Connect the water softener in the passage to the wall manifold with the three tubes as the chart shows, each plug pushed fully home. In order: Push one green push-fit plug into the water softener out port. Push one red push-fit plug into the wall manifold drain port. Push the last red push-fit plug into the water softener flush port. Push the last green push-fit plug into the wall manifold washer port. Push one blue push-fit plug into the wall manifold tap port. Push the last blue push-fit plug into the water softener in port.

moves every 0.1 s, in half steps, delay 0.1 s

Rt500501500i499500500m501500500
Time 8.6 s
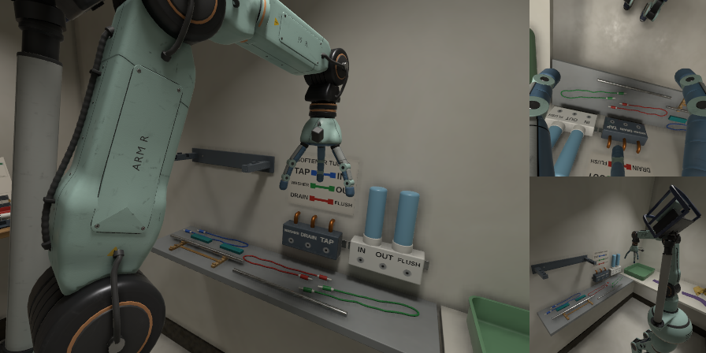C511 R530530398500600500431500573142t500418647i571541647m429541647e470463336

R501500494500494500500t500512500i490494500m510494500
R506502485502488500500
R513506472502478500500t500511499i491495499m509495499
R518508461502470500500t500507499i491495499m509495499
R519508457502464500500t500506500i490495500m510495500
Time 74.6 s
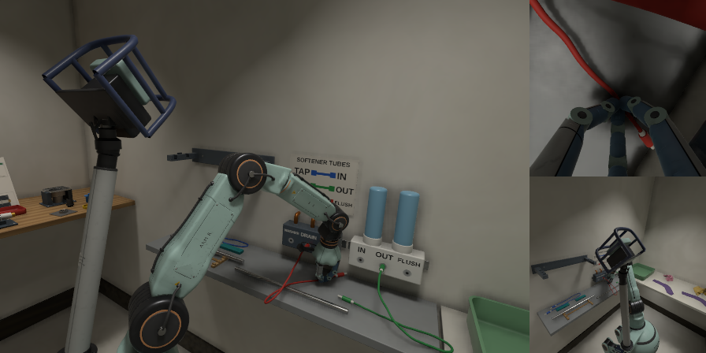C511 R555629460498598522564484575000t500495649i508506650m494504649e486529413

R500502492498504500500t500511494i485490491m514492492
R500502484494508499500t500512494i484490490m515491491
R501500473490514498500t500513493i483489489m516490490
R502500468488518497500i482489489
R501498463486520497500
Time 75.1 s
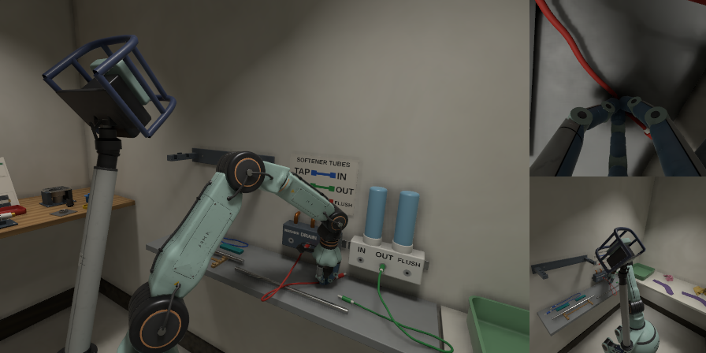C511 R555629455501599517570487571000t500495648i508506650m494504649e485528413

R499496463486520497500t500510494i486491491m512492492
R501496465486518497500t500508496i489493493m510494494
R501498465486518497500
R501498471488516497500
R502498478492512498500m509494494
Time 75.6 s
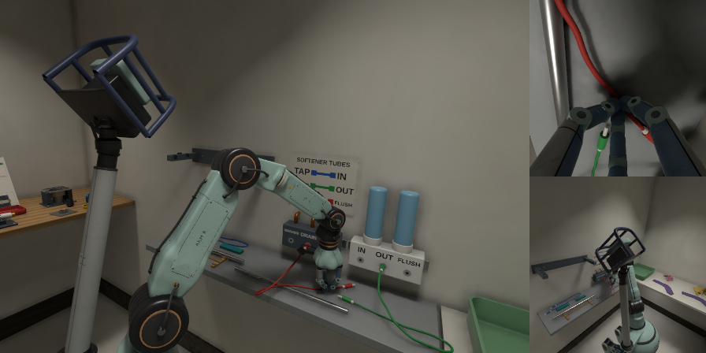C511 R555628445506600504581492559000t500494648i508505650m494504649e482526411

R501500488494506499500t500504497i493495495m505497496
Rt500496498i500499496m498501497
Rt500490498i505502497m493504498
Rt500490499i505503498m492504499
hold
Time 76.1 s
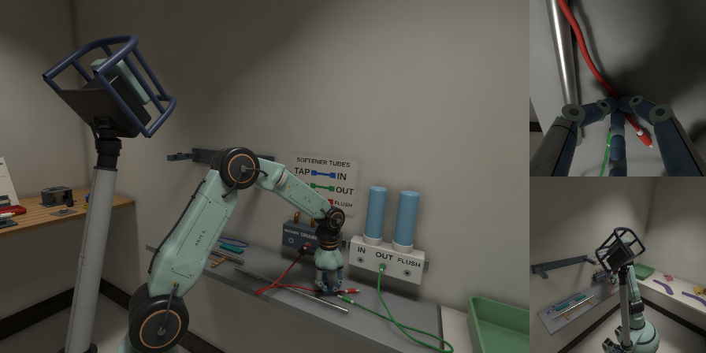C511 R556628443507600501583494556006t500489646i510505646m491505646e481525411

Rt500497500i503502500m497502500
hold
hold
R500498500
R500496500
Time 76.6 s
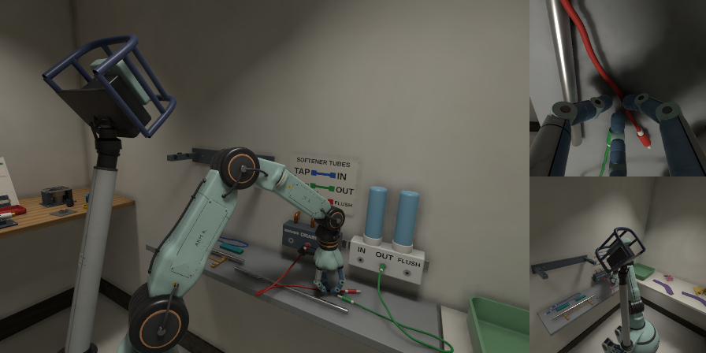C511 R556628443507600501583494556016t500484646i514508646m487508646e481525411

R500488500
R502480500t500495500i504502500m495503500
R513480507500504500500
R523484514500508500500i504502500m496502500
R530494518500510500500
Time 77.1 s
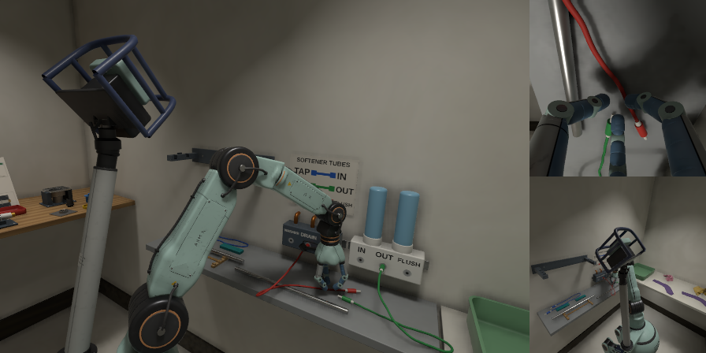C511 R557624444507600501584494554024t500480646i517510646m483510646e481525411

R534500519500512500500
R531504516500510500500
R522502512502506500500
R511500507
R504500501500502500500
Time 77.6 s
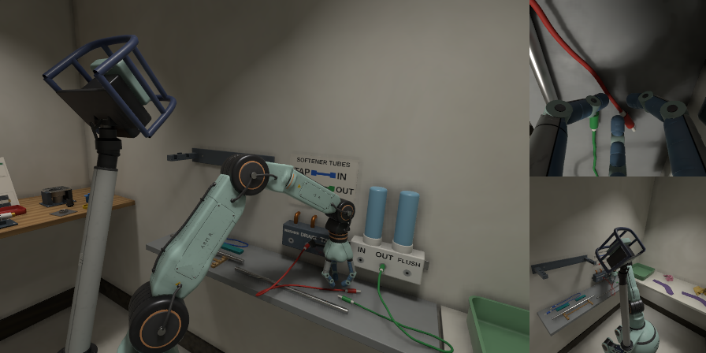C511 R565624448507600500588494547026t500479646i518510646m482510646e487529413

R500500500
hold
R500500500
R505502495494502499500t500503499i496498498m504498498
R511506490490506498500t500502500i498499500m501499500
R515510491t500502499i497498499m503498499
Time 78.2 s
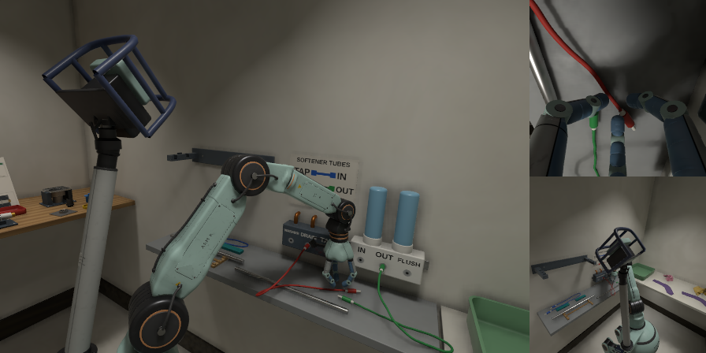C511 R565624447507600498589494546025t500479646i518510646m483510646e488530414

R515512491496502499500t500505498i494496497m506496497
R513514491t500501500i499500500m501500500
R510516494t500503500i496498499m503498499
R507514498t500496501i504503502m496503502
R502510500t500498501i503502502m497502502
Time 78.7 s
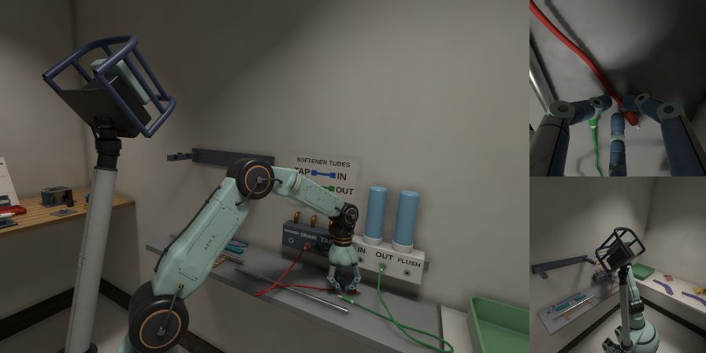C511 R569628445508600495590496544016t500483645i513508645m487508645e491532415

R500508500
R500506500
hold
hold
Ri501500500
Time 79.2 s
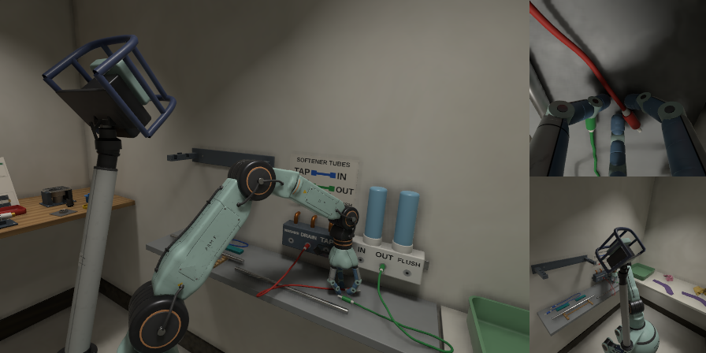C511 R569630445508600495590495544022t500481646i516509647m484509647e492533415

R500502500
R501502502
R501504502t500504500i496498500m504497500
R501504502
Rt500504500m505497500
Rt500504500i496498500m505498499
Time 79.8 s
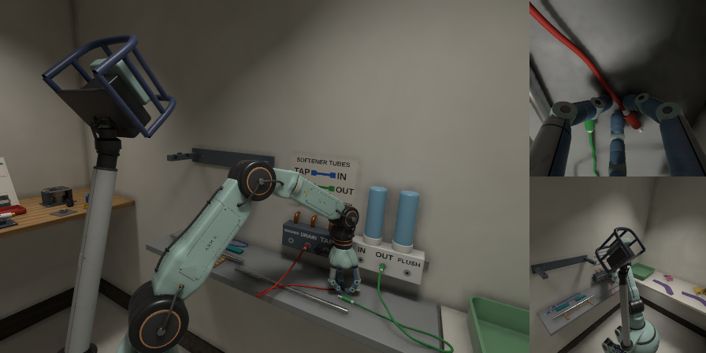C511 R569630445508600495590495544015t500485646i513508646m486507647e492533415

Rt500504501m505498500
Rt500504500i496497500m505498500
Rt500505500i496497500m504498500
Rt500506500i495496500m505497500
Ri497497499m506497499
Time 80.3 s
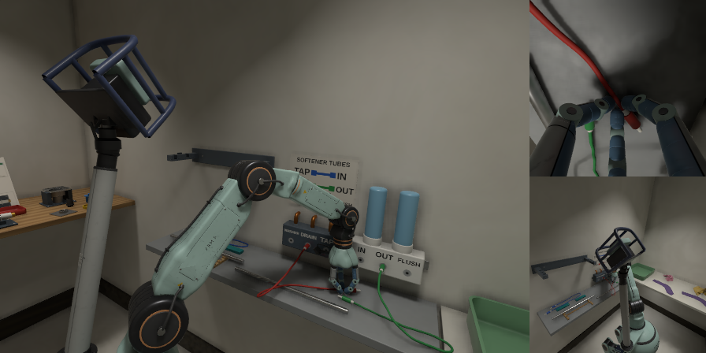C511 R569629446508600495590495544008t500488647i511507647m490504647e492533415

Rt500507499i499499499m507497499
Rt500502498m508497498
Rt500504498i496497498m505499498
R502506500t500508496i489493495m510496494
Rt500514494i483490491m515493490
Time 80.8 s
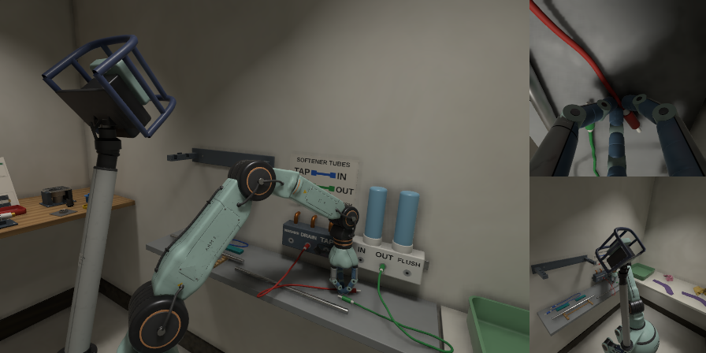C511 R569629445508600495590495544004t500491647i512507648m494502648e492533415

Rt500516492i480488488m519491487
hold
Rt500515491
hold
hold
R500496498500502500500t500522486i472483479m527487478
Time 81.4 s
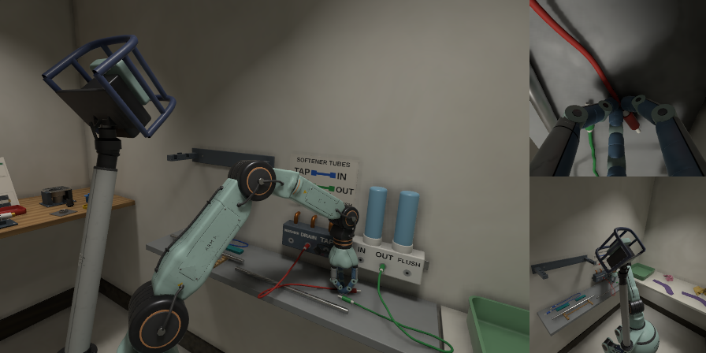C511 R569629446508600495590495544002t500492647i511507647m494501647e492533415

R499486496502504500500t500531477i463478466m536482464
R499476496504506501500t500529479i465479469m535483467
R500468494504508499500t500523485i472483478m529486476
R501456490504506499500t500517490i479487486m523490484
R500444485506504501500t500516491i481488487m521491486
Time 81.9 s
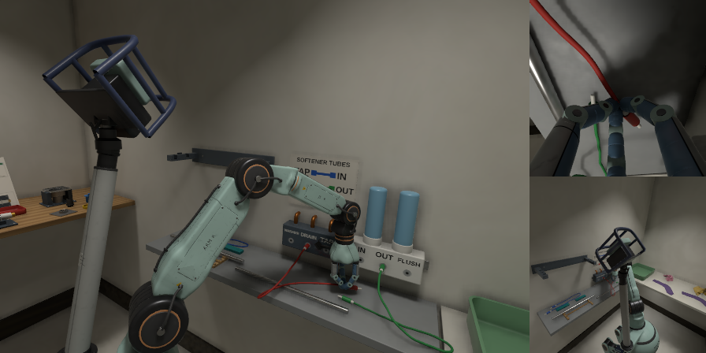C511 R569624444508600497592494540001t500493647i509506647m494501647e490531414

R503426480504494501500
R509410473502484500500
R514406470502476500500
R519416468500472500500t500519488i476485483m524489482
R529436466500468500500t500522486i473483479m528487478
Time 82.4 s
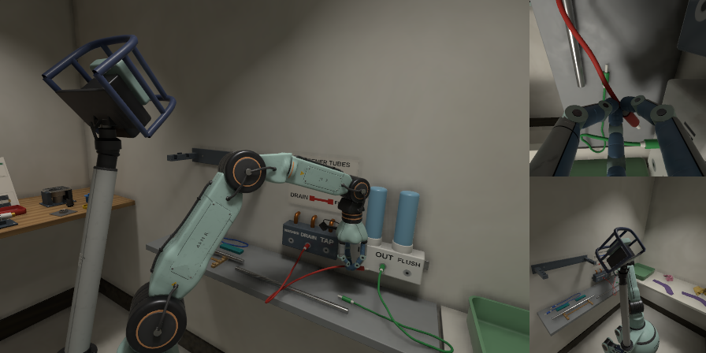C511 R571602438507600502586493551001t500492647i510507647m494501647e486527409

R536460466500466502500t500525483i470482475m531485473
R543486468498464501500t500528480i467480471m534484469
R548498467498464500500t500523485i473483478m528487477
R548502467500466500500t500520487i475484481m526488480
R550502467500466500500
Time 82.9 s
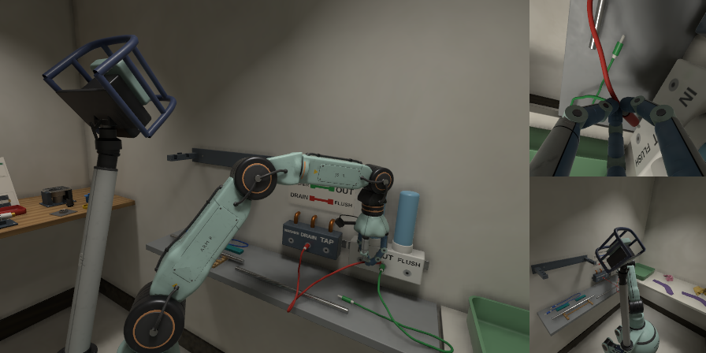C511 R582594429506600503565493576001t500493647i509507647m494500647e493530406

R550504467500464500500
R548504467500466500500t500521487
R548502467500466500500
R550504467500466498500
R550514474500466498500
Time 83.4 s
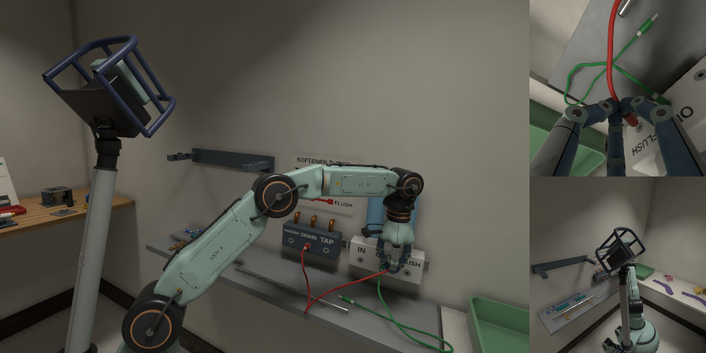C511 R595595420504600506537493593001t500493647i509507647m493500647e506539402

R546524481500470500500t500522486i474483480m528488478
R535536492498480500500t500524485i472482478m530487476
R522540504498490500500
R512532509t500525484i471481476m531486474
R508526508t500525483i470481475m532485473
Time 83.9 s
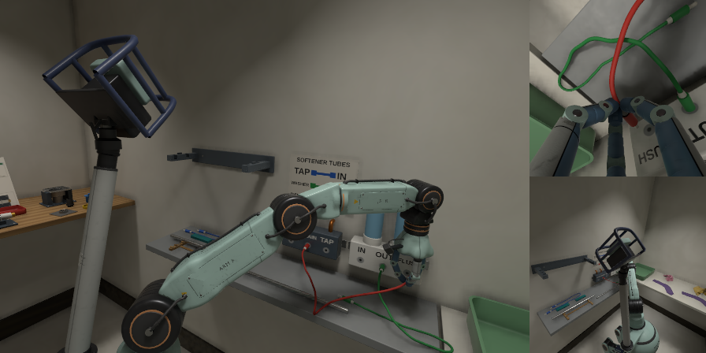C511 R605603417503600506518494598001t500493647i509507647m493500647e517551400

R505514505t500526482i470481474m532485472
Ri469480473m533485471
Rt500527481i469480472m533485470
Rm534484470
R500500502502498499500t500526482i469480473m533485471
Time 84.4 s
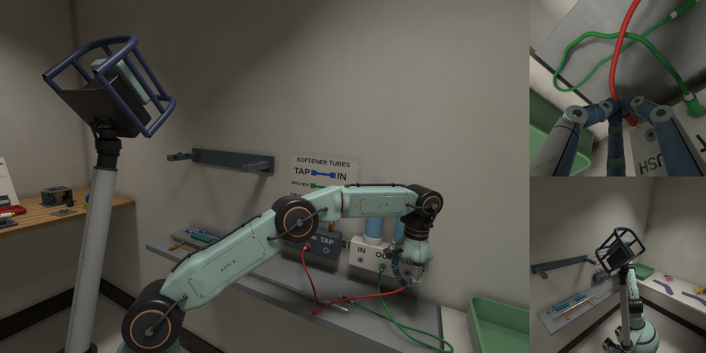C511 R606605418504600506518494598000t500493647i508507647m493500647e518553400

R499498504508492494500t500524484i472482477m530486475
R499498504513486489500t500522485i474483479m528487477
R499498504516484487500t500522486i474483480m528488478
R501498504515484489500t500521487i475484481m527488480
R501498504513486491500t500520488i476484482m526489481
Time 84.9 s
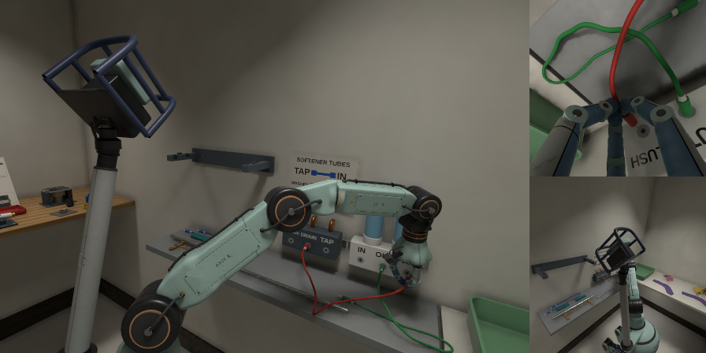C511 R606605420510598516507483598001t500493647i509507647m493500647e514547399

R501498502508490492500t500519488i477485483m525489482
Ri478485483m525490482
R500500500t500519489i478485484m524490483
Rt500518489
Ri479485484
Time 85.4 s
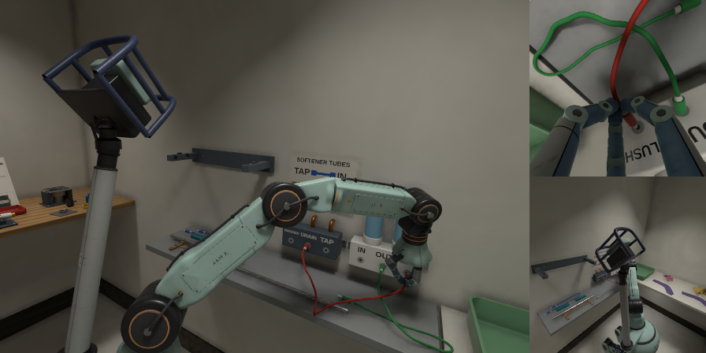C511 R606605420513597522500478598001t500493647i509507647m493500647e511543398

hold
hold
R498500501
Ri479486485m523491484
R500500502
R501500502
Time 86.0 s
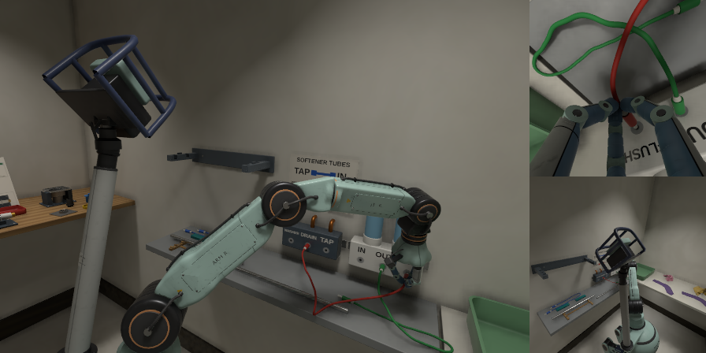C511 R606605421514597522501478598001t500493647i509507647m493500647e511543398

R503500505
R502500507
R504500507
R505500505
R503502503502500500500
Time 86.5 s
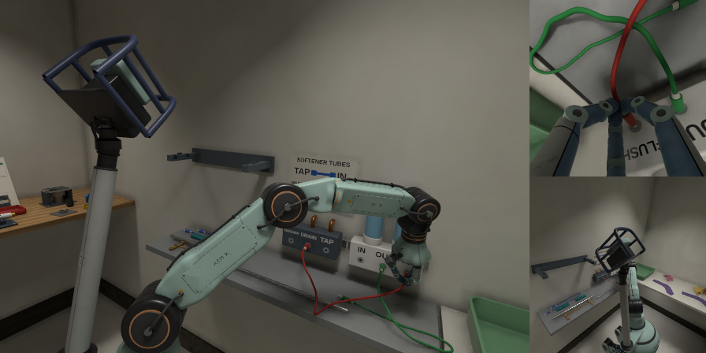C511 R606605422513597522501478598001t500493647i509507647m493500647e512544399

R500500502
hold
hold
hold
R505502503t500521487i475483481m527488480
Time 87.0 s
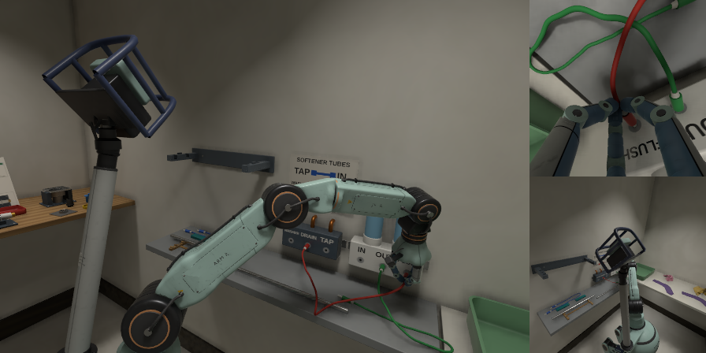C511 R606605422513597522501477597001t500493647i509507647m493500647e512544399

R509502506t500529479i466478468m536483466
R511502513t500531477i464477465m538482463
R512500518
R512500519t500528480i468480471m534485469
R512500519t500524484i472482477m531487475
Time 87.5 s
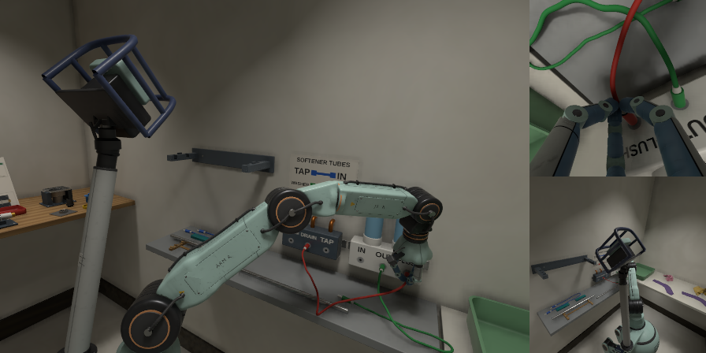C511 R608605424513597522501478597000t500492647i508506647m493499647e514547399

R512500524t500521487i476485482m526490480
R512500524t500518490i481488487m522493486
R512502524t500514493i485492491m517497491
R511502521t500511495i490497495m511500495
R509502521t500511495i490499496m509501496
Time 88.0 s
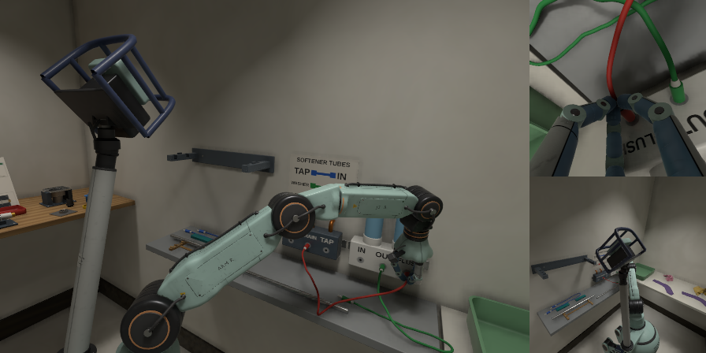C511 R610605426513597521501478598004t500489649i511501647m494497646e517550400

R508504517
R500504506
R492506490
R487506484
R487506484
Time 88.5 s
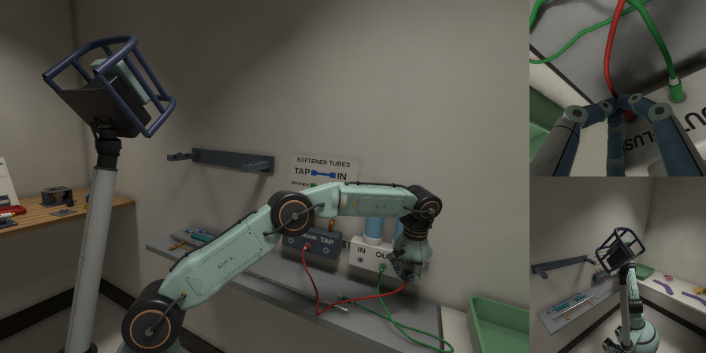C511 R610604426514597522501477597002t500493647i510503647m490501648e516549400

R491504487t500506497
hold
Ri494495496m512496494
R500502500t500506496i493494495m513495493
Rt500507496
Rt500503498i496496497m509497495
R502500500498500501500t500496500i502499499m502502497
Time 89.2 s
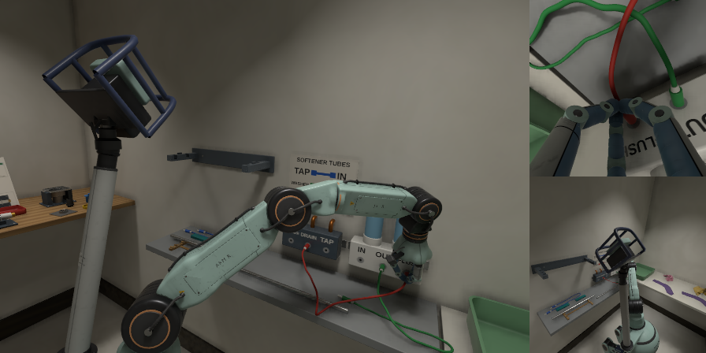C511 R608605424513596523501477597000t500495646i506505646m492502648e514547399

R504500501495502505500t500492500i506501500m496505498
R503500503490504506500t500491501i506502501m496505499
R503504503488504507500i506502501
R501510502488504507500t500498501i505502502
R501512502i504501501m498502501
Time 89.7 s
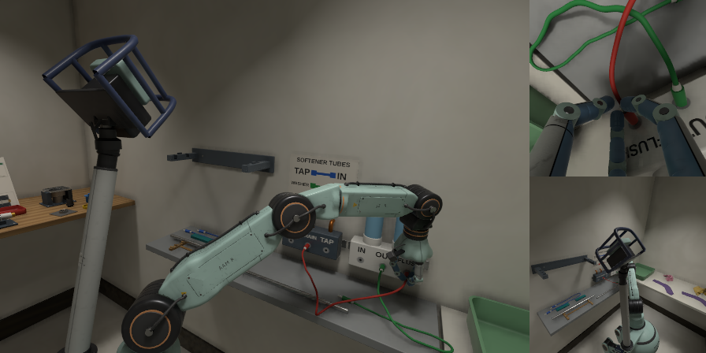C511 R609605424510598516504484599011t500486647i511507646m489506646e517552400

R501510504
Rm499503501
Ri499500500
Rt500506499i495498499m503501500
Ri495498500m501501500
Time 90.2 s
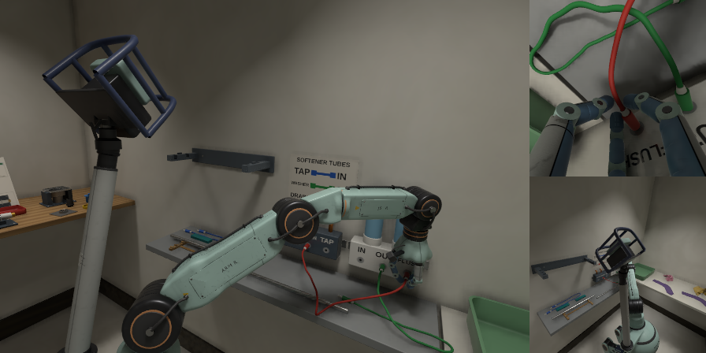C511 R609607425508599513505487599015t500486647i515508647m486507647e519554401

Rt500506500i495497500
Rt500505500i499500499
Rt500506500m502501499
Rt500507499
Rt500507499
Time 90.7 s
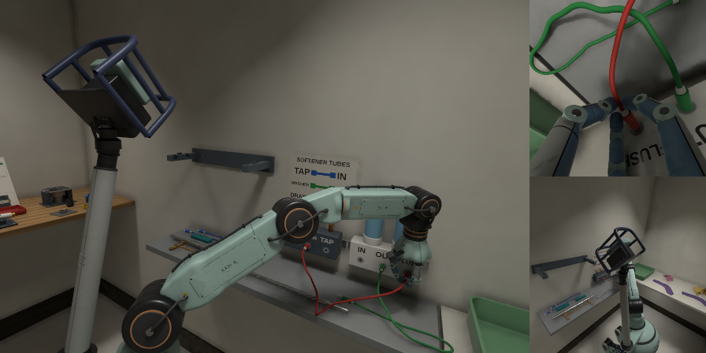C511 R609607425508599513505487599010t500492648i513508647m486507647e519554401

Rt500507496i492495496m508497496
Rt500515491i481488489m519490490
Rt500523484i471482479m529485480
Rt500529477i465479469m533483472
Rt500529477i464478468m531485472
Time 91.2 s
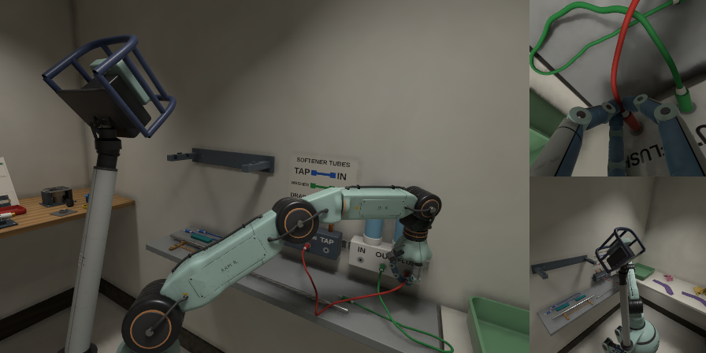C511 R609607424508599513505487599001t500497646i512508646m492502644e519554401

hold
hold
R503500503
R505498505
R506498510
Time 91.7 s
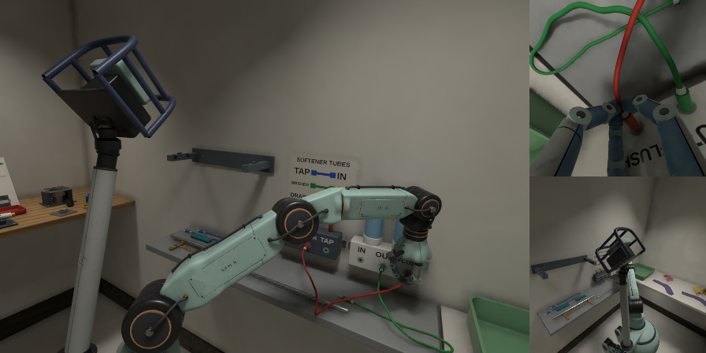C511 R609607424508599513505487599000t500497646i511507646m492501643e519554401

R509498515
R510498517
R510500519
R509500521
R511500523
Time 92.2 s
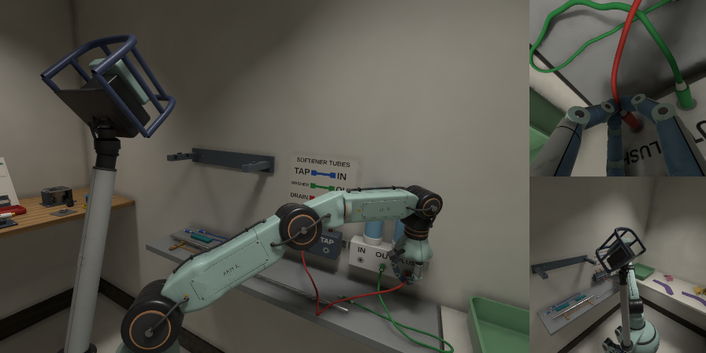C511 R610606425507599512505487599000t500495647i511505646m493499643e521558401

R511500523
R511500523t500532476m530489474
Rt500534475
R506500518
R503500511
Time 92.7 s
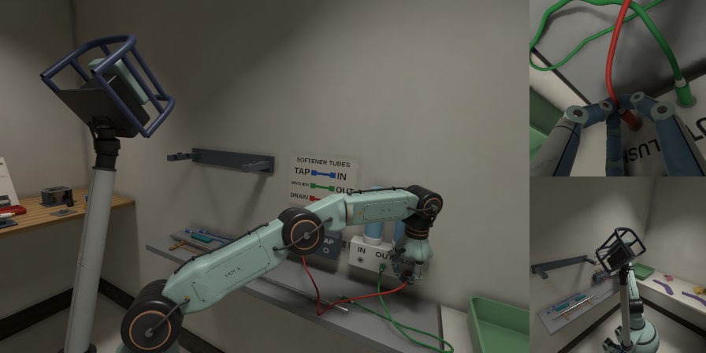C511 R610607426507599512505487599002t500492648i512502646m494497642e523561402

R497500503
R494500499
R495498497500500500500
R497500497
hold
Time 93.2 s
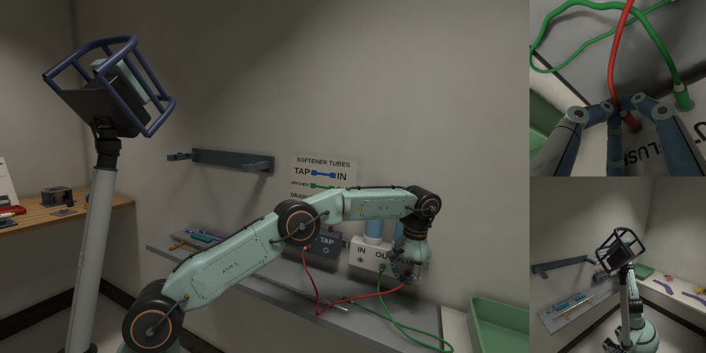C511 R609607425508599513505487599001t500494647i512504645m493499643e520556401

R500498500t500530478i467483472m528489477
Rt500525483i472486480m522492484
Rt500519489i479490488m515496491
Rt500517490i481492489m513497492
R499500496t500515492i483493491m511497494
R496500493t500506495i490496495m505501498
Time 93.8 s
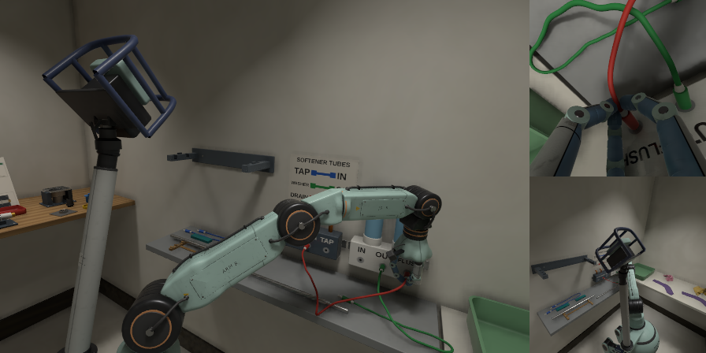C511 R609606425508599513505487599002t500494647i512504646m492500643e520555401

R493498488t500495498i498501500m498505502
R491498485t500491499i500502501m495506503
R495500488t500491500i501503502m496506503
R499502496502500500500t500493501m497505502
Rt500498500
